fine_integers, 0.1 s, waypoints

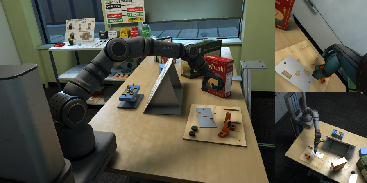R 464 -462 146, 0 0 -100, 15 -99 0, 22, tips 14 15 91, 14 63 91, 5 36 62. Base. Camera -482 -437 586, 86 30 -41, 29 -95 -9
46405,-46200,14621,-31320,-2362,5,2171,1383,1519,9053,1375,6275,9121,541,3625,6193,0,0,0

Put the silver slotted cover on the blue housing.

46332,-45897,5271,-31364,-2362,-39,2170,1345,1491,9127,1374,6230,9115,542,3626,6204,6,-1,0
